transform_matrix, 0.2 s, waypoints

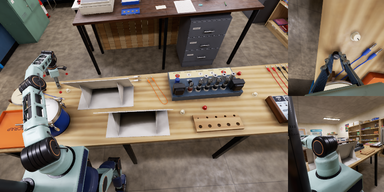R 666 271 32, -12 24 -96, -87 -50 -1, 24. Base. Camera -151 -452 945, 57 2 -82, -5 -100 -6
matrix: 0.483 -0.867 -0.121 0.666 -0.835 -0.498 0.235 0.271 -0.264 -0.012 -0.964 0.032; gripper: 0.024
base: 0.000 0.000 0.000

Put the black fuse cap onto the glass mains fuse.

matrix: 0.491 -0.863 -0.123 0.662 -0.830 -0.506 0.234 0.264 -0.264 -0.012 -0.964 0.063; gripper: 0.016
